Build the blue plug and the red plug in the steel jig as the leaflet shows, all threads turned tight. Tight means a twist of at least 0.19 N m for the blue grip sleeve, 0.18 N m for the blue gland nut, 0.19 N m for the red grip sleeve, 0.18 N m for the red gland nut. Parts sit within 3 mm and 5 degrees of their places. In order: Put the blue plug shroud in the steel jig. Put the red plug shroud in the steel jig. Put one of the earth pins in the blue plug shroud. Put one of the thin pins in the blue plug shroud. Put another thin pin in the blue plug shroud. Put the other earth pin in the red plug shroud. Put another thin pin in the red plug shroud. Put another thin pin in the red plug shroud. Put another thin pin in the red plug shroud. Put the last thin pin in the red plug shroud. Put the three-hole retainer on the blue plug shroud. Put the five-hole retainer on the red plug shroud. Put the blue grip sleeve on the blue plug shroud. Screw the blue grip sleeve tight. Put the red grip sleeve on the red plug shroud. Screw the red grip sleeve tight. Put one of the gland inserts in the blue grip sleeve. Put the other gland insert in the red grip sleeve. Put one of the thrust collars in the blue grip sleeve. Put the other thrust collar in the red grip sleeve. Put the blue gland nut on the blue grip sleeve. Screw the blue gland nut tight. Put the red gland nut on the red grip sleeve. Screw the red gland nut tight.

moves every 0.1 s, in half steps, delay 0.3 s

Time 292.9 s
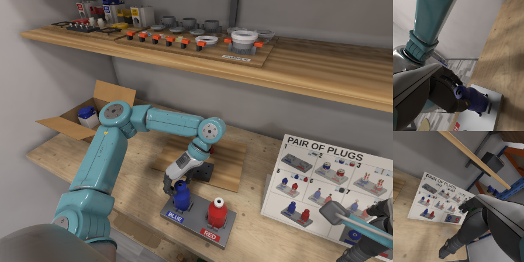C541 R567583279501599514580490560096t515488623i521606624m504606625e574584207 L487630336500600500585500553042t516482624i522424625m504426625e443586361

L531500581500440500500i500498500m500497500e503502501
L531512581500436500500e506510504
L529514577500434500500e506510504
L529516572502434499500
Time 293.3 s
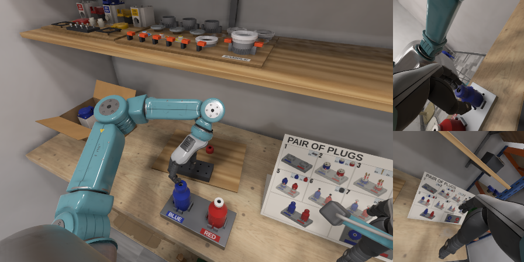C541 R567583279501599514580490560096t515488623i521606624m504606625e574584207 L492624347500600500565500576050t515486624i521421625m504421625e442582360

L529516571503436501500
L528516569501436502500
L528516569500434500500
L527516567502434499500
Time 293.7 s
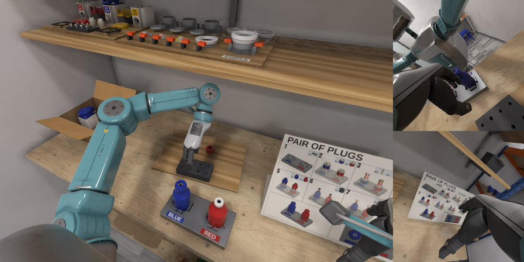C541 R567583279501599515580490560096t515488623i521606624m504606625e574584207 L498627363500600499523500597052t515487624i521420625m504419625e444585361

L527516567502436499500
L527520567502436499500
L527522567500436500500
L527526567500436500500
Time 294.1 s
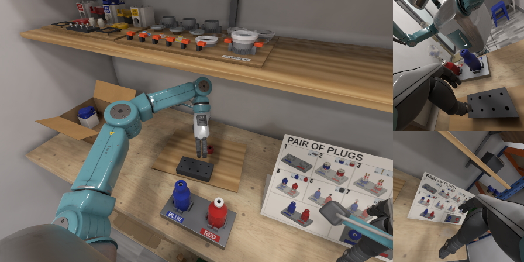C541 R567583279501599514580490560096t515488623i521606624m504606625e574584207 L504630377500600499476500597052t515487624i521420625m504419625e447588362

L527532567502436499500
L527542567502436499500
L525550564502436499500e497534508
L523556551502442499500
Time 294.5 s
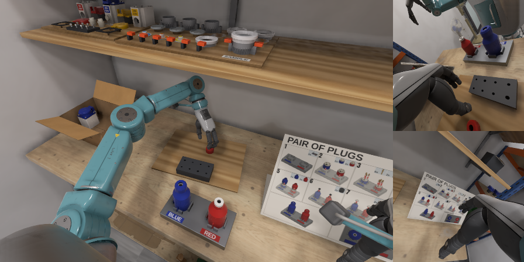C541 R567583279501599514580490560096t515488623i521606624m504606625e574584207 L510635391500600499434501575052t515487624i521420625m504419625e449592362

L516558537502452499500
L507548519500466500500
L504536507500480500500
L503520501502490499500
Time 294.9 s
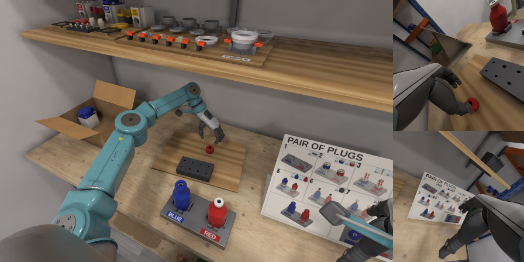C541 R567583279501599514580490560096t515488623i521606624m504606625e574584208 L515646403500600499409500540052t515487624i521420625m504419625e448598363

hold
hold
hold
hold
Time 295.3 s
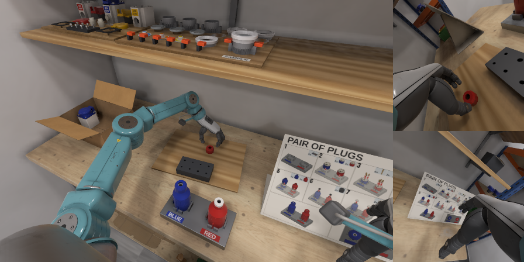C541 R567583279501599514580490560096t515488623i521606624m504606625e574584208 L516652405500600500404500527052t515487624i521420625m504419625e445600364

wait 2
L498508501
L498518501
L498534501
L500544500t500496500i500503500m500503500
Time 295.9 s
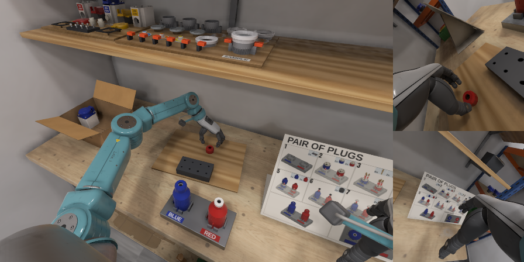C541 R567583279501599514580490560096t515488623i521606624m504606625e574584207 L516653405500600500404500528052t515487624i521420625m504419625e445600364

L500538500t500494500i500505500m500505500
L500528500m500505500
L500514500t500495500i500504500m500505500
Lt500496500i500505500m500505500
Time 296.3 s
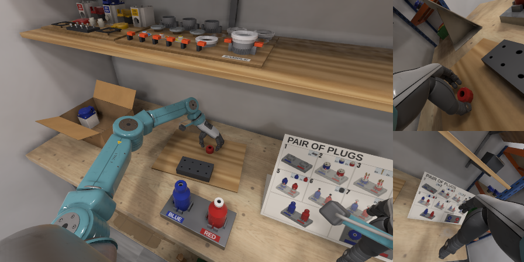C541 R567583279501599514580490560096t515488623i521606624m504606625e574584207 L516660405500600500404500528047t515484625i521422625m504422625e445604364

L502500499t500496500m500505500
Lt500496500i500504500m500505500
Lt500501500i500499500m500505500
Lt500497499i500501500m500501500
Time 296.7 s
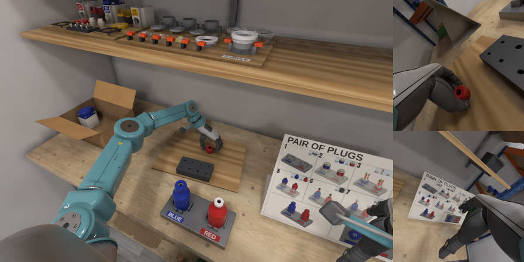C541 R567583279501599514580490560096t515488623i521606624m504606625e574584207 L516662405500600500404500527036t515479625i521428625m504428625e445605364

Lt500490498i500505499m500501499
Lt501484497i499509499m500502499
Lt501489498i499506499
Lt501489498i499508499m500505499
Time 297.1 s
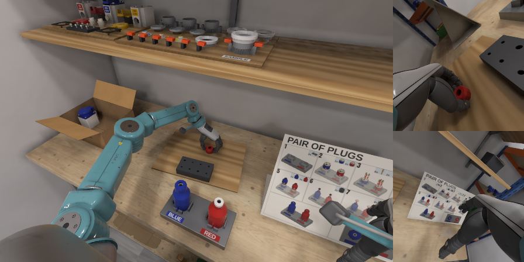C541 R567583279501599514580490560096t515488623i521606624m504606625e574584207 L516662405500600500404500528034t515479624i521429625m504430625e445605364

Li500508498
L500488500
L499468498t501488497
L501442488e486468498
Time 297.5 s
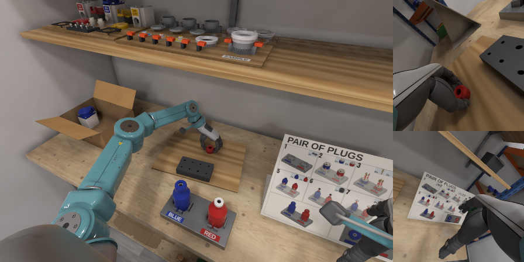C541 R567583279501599514580490560096t515488623i521606624m504606625e574584207 L516662405500600500404500528033t515477624i521429625m504430625e445605364

L499420471t501487497e473456500
L501414448i500508498
L501422426
L502434410t501485497i499510498m501505498
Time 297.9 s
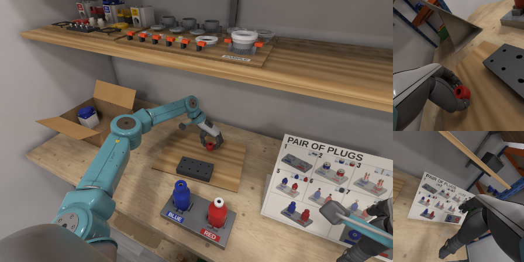C541 R567583279501599514580490560096t515488623i521606624m504606625e574584207 L516651402500600500404500528033t515477624i521429625m504430625e442599364

L501446399498500501500
L502458392e455486491
L503468389e464484491
L504472386
